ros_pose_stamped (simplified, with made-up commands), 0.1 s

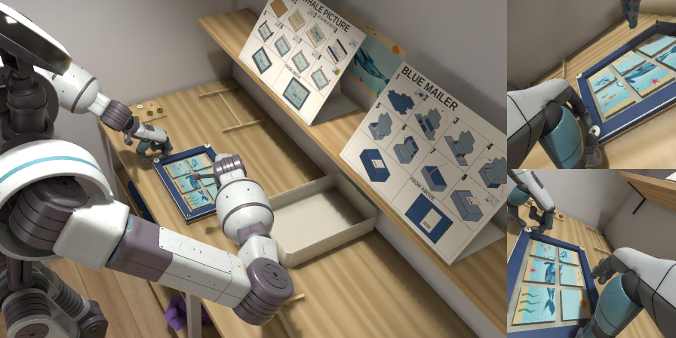R 582 132 94, 7 15 -99, 50 85 16, 110, tips 22 -7 153, 34 123 155, 9 123 155. L 454 404 38, 0 1 -100, -100 0 0, 5, tips 25 -38 134, 27 -71 136, 9 -56 81. Base. Camera -25 -972 1342, 40 61 -68, 86 -51 5
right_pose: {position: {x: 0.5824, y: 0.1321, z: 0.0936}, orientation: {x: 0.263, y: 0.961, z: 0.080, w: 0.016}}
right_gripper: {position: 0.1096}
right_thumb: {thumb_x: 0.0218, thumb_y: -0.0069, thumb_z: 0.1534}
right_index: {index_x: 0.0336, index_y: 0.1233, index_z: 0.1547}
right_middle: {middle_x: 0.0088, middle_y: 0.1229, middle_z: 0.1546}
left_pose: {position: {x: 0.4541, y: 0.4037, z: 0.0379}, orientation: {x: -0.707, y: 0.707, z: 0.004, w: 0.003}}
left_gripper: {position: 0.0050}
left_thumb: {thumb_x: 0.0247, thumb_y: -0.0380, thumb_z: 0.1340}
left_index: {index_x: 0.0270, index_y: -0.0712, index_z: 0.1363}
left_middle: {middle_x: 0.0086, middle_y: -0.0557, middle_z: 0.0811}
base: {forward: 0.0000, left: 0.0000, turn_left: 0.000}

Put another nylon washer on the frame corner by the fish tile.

right_pose: {position: {x: 0.5825, y: 0.1323, z: 0.0935}, orientation: {x: 0.263, y: 0.961, z: 0.080, w: 0.016}}
right_gripper: {position: 0.1095}
right_thumb: {thumb_x: 0.0215, thumb_y: -0.0069, thumb_z: 0.1533}
right_index: {index_x: 0.0335, index_y: 0.1228, index_z: 0.1543}
right_middle: {middle_x: 0.0092, middle_y: 0.1230, middle_z: 0.1549}
left_pose: {position: {x: 0.4540, y: 0.4037, z: 0.0355}, orientation: {x: -0.707, y: 0.707, z: 0.004, w: 0.003}}
left_gripper: {position: 0.0000}
left_thumb: {thumb_x: 0.0247, thumb_y: -0.0405, thumb_z: 0.1325}
left_index: {index_x: 0.0275, index_y: -0.0687, index_z: 0.1348}
left_middle: {middle_x: 0.0087, middle_y: -0.0558, middle_z: 0.0811}
base: {forward: 0.0000, left: -0.0001, turn_left: 0.000}
